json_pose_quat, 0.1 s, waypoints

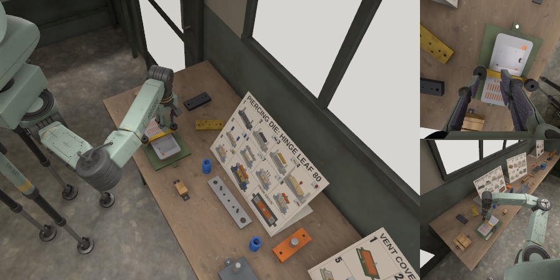R 589 193 923, 0 0 -100, -52 -86 0, 42. Base. Camera 906 -502 1892, -12 56 -82, 97 24 3
{"arm": {"position": [0.589, 0.193, 0.923], "rotation": [0.001, -0.963, 0.269, -0.002], "gripper": 0.042}, "base": [0.000, 0.000, 0.000]}

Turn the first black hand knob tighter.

{"arm": {"position": [0.576, 0.179, 0.926], "rotation": [-0.003, -0.999, 0.043, 0.000]}}
